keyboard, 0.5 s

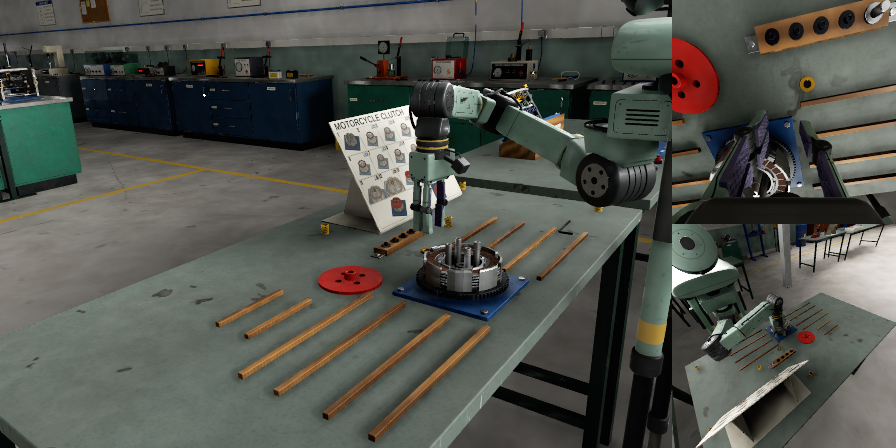R 182 374 1128, 0 100 -1, 76 1 65, 40. Base. Camera 468, -1 31 95, 100 4 0

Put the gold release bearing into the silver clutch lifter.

> f21 w55 e3
